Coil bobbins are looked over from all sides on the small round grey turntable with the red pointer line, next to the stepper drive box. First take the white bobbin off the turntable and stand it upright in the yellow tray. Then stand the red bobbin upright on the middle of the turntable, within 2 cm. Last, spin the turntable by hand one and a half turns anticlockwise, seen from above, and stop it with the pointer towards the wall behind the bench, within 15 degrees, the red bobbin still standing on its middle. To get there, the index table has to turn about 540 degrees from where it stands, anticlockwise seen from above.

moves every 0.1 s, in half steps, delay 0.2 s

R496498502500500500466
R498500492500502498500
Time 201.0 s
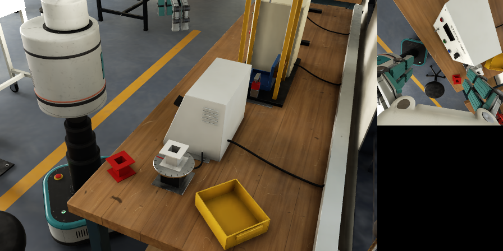C536 R494599516500600500537500407120e406485577

R499506480498508496500
R501518456498516494500
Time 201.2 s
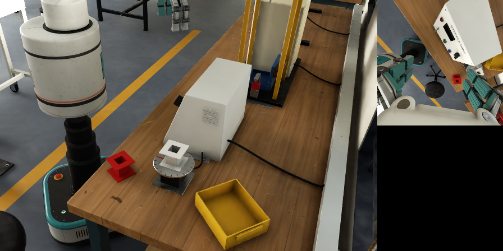C536 R494599516500600500537500407119e406485577

R502528430497524490500
R505536412497530486500
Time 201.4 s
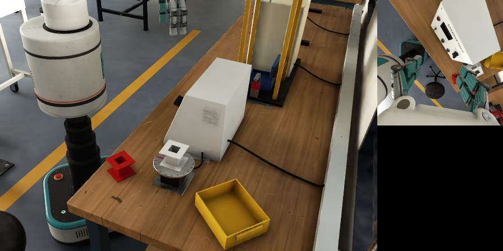C536 R495600513502600499533499406085e406485576

R504540404495532484500
R504540404495534484500
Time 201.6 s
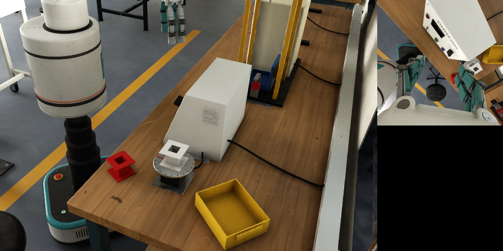C536 R495604504506600498523497403086e409486572

R504540404497534484500
R504540404499534484500
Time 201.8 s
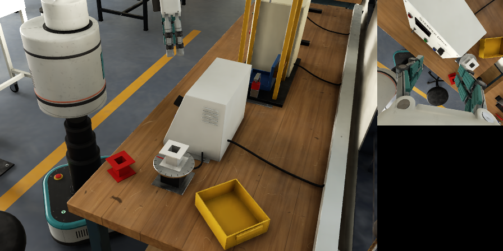C536 R496609493511599496510494401086e413488567

R506540403499534484500
R506540403499532482500
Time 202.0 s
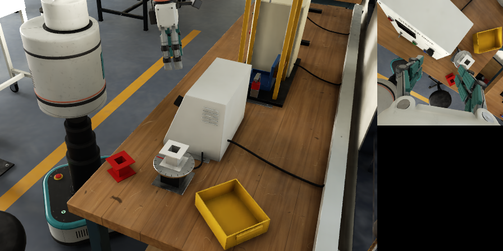C536 R497614482516598494497494400086e416490560

R504538404501532482500
R503542408501530484500
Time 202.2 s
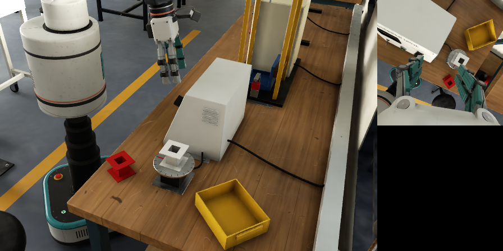C536 R498619471521597491484495401086e420494553

R503548418501526486500
R504558434501518490500
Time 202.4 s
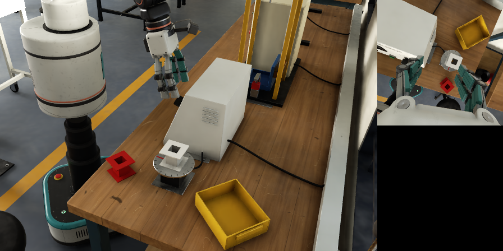C536 R498624460527596489471497404086e422497546

R501568452500510494500
R500572464
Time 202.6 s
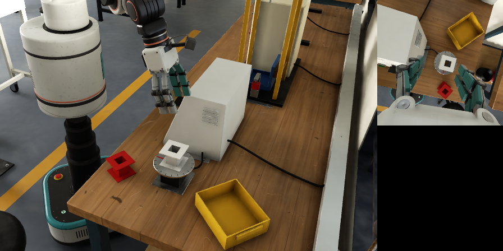C536 R499630452530594488463500407086e425502539

R498570470
R499558478
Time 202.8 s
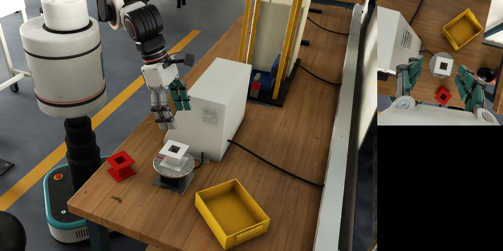C536 R500639447532594487460501408086e428507532

R497538486
R498518492
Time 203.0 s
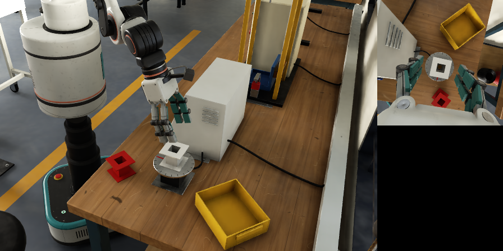C536 R500647443532594487460500408086e430513527

hold
hold
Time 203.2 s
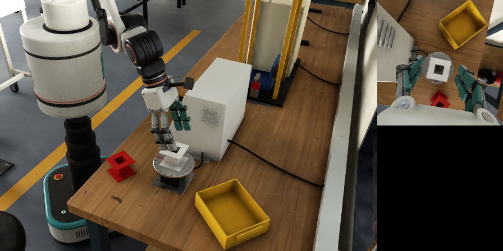C536 R500650442532594487460500408086e432516524

hold
hold
R496496502
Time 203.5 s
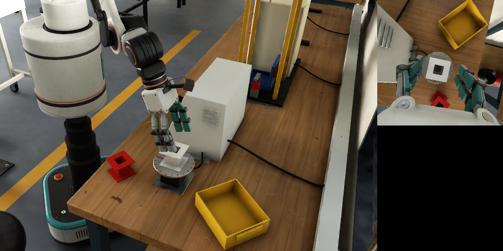C536 R500651442532594486460500408086e432517523

R496494502
R496494502
hold
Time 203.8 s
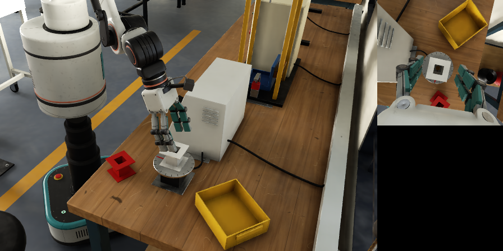C536 R500651442532594487460500408086e432517523

hold
R496508502
R494522502
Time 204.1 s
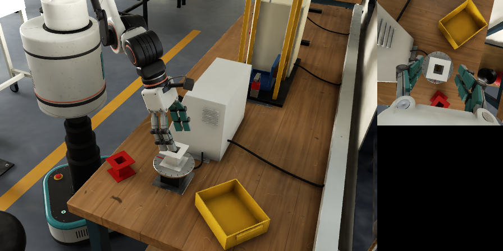C536 R500650442532594486460500408086e432517523

R494536502
R494544502
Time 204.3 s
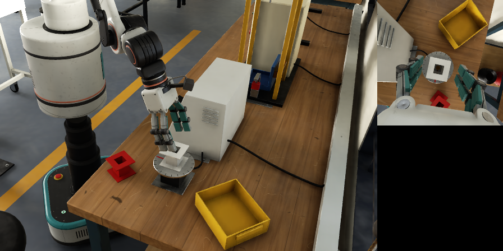C536 R500651442532594486460500408086e432517523

R496536502
R498522500500500500475
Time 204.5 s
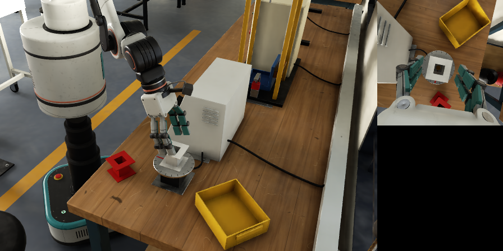C536 R499656442532594486460500408086e433519521

R498508502
R496500502
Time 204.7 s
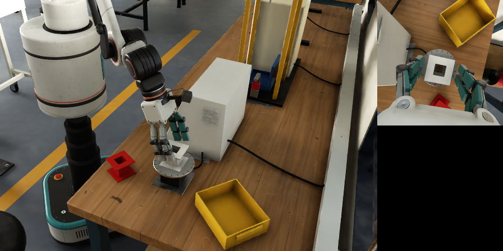C536 R499660442532594486460500408086e434522519

hold
R498496500
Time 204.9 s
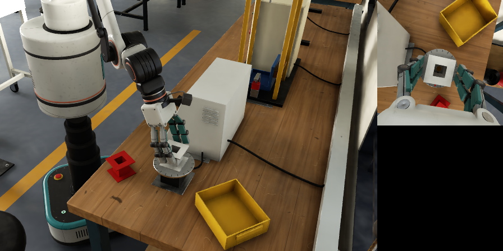C536 R499662442532594486460500408076e435523518

R500490500500502500500
R502484498500506500497
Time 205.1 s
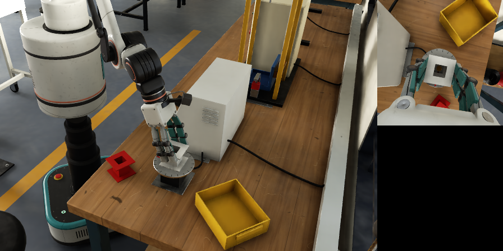C536 R499662442532594486460500408063e435523518

R511478487500516500500
R527476476500526502500
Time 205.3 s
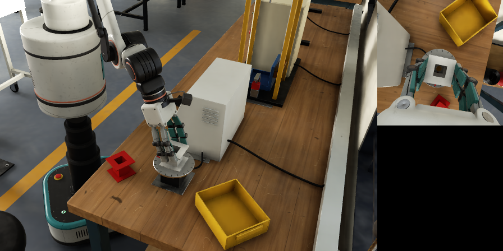C536 R499661442531594486460500408063e435523519

R548484459500536502500
R565494446500544500500
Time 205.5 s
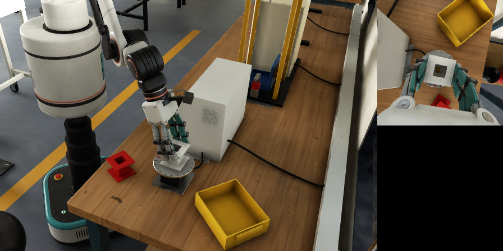C536 R500659441530594485455500411063e435522520

R572500436500548498500
R576502433498546498500
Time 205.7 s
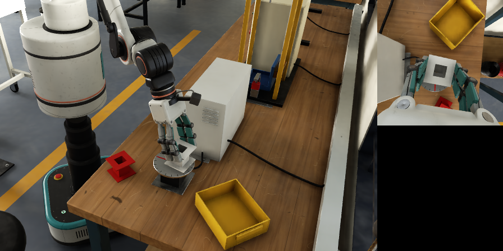C536 R505658437527594481443500418063e438524520

R576504433496544496500
R574508437496540496500
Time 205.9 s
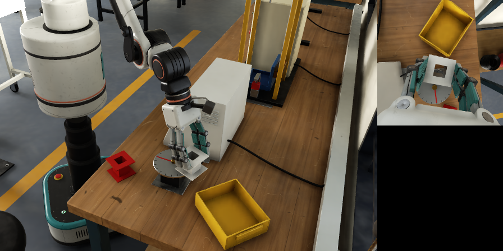C536 R514658429523594477429500429063e442529518

R563512444496528496500
R551514455496516496500
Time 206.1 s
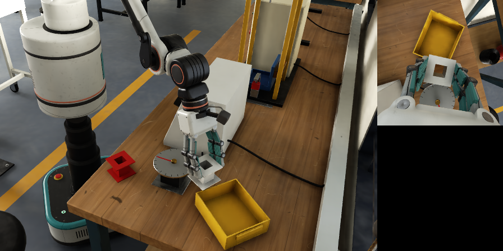C536 R523659422520594472418500442063e447537516

R532512470498508498500
R517508483
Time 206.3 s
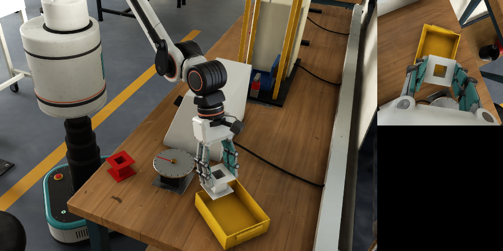C536 R530661415517594470412500452063e452545514

R506502494
R500498500
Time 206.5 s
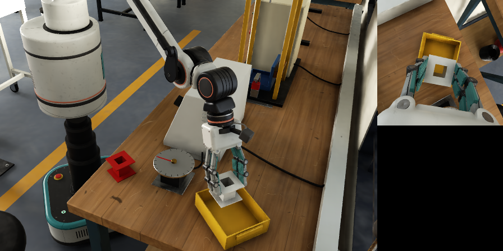C536 R534662411516594469410500456063e454552513

hold
hold
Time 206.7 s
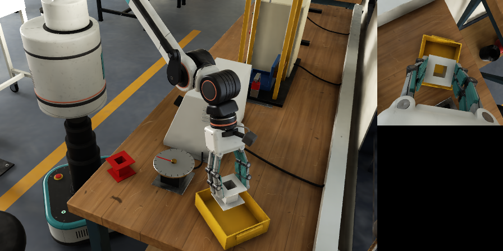C536 R536663410516594468410500456063e454554512

R500514500
R500534500498498498500
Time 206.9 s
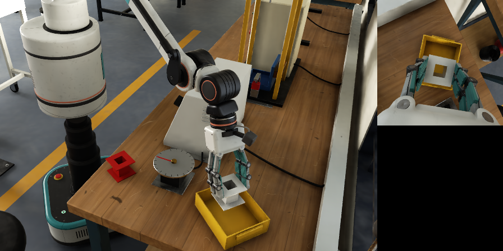C536 R536663411516593468410500455063e454554513

R502552502
R502558502498498500500
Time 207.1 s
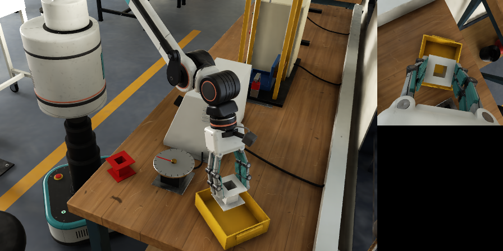C536 R536665411516593468410500455063e455555512

R502546502498498500500
R500526502
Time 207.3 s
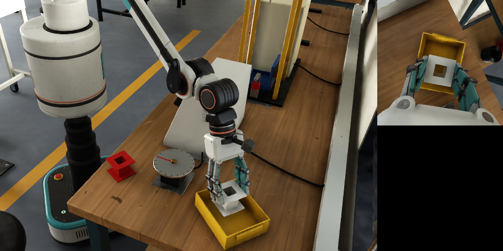C536 R536671410517593467411501455063e456559511

R498510502
R498500500500500500517
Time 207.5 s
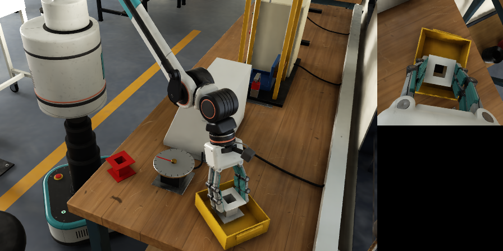C536 R537677410517593467411500454063e457563511

R498498500
hold
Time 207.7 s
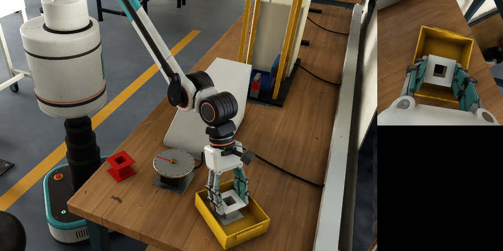C536 R537678410517593467411500454063e457564511

hold
R496494502
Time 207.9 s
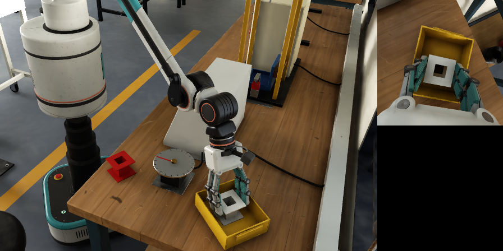C536 R537678410517593467411500454078e457565510

R496484502
R496472502
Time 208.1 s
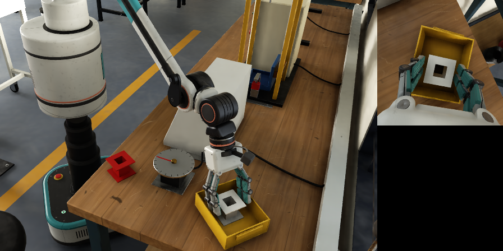C536 R537679410517593467411500454080e457565510

R488456505502504500500
R475444512506512498500
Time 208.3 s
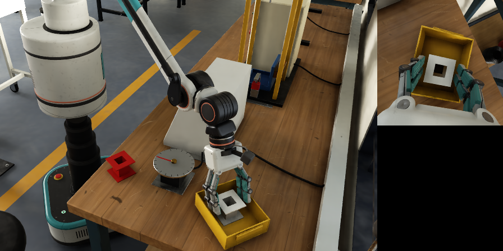C536 R537677410517593467411500454080e457563511

R449448523512524495500
R426462534516536493500
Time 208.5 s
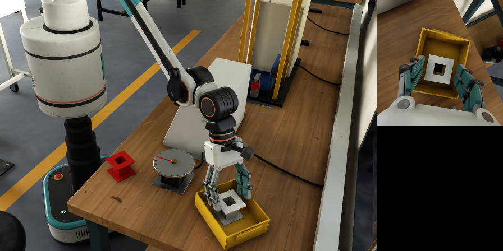C536 R536673411517593467411500455080e456560511

R408478542518546493500
R401488548520550493500
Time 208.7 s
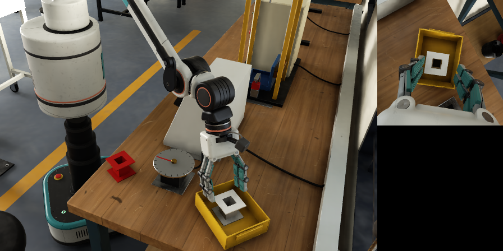C536 R531668413516594470407504463080e453552512

R397492550522552495500
R397494548522554497500
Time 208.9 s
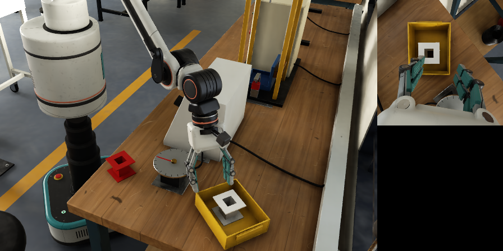C536 R522665418514595473402508480080e450544513

R397496548520554499500
R395498548520554499500
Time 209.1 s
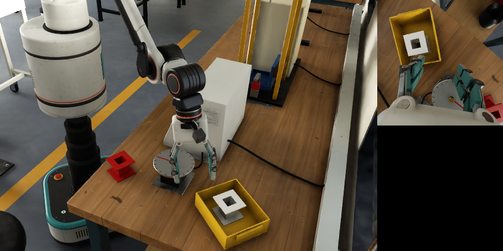C536 R510665423512597478401512500080e445537514

R395500550518554501500
R397500548518554503500
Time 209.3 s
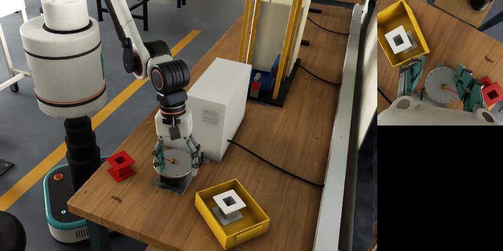C536 R499664429509598483403512521080e441532515

R397500548518554505500
R399504548516550505500
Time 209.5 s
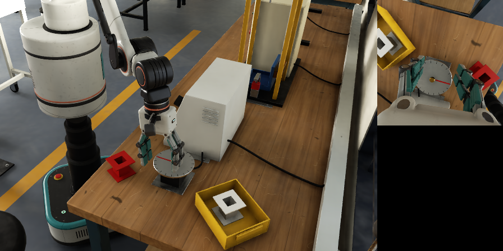C536 R488665434506599488409511541080e437528515

R406508544512540505500
R420512537508530504500
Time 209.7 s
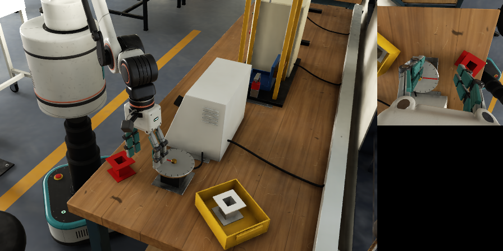C536 R477665439503600493420507559080e432525516

R443514525504518504500
R467510514
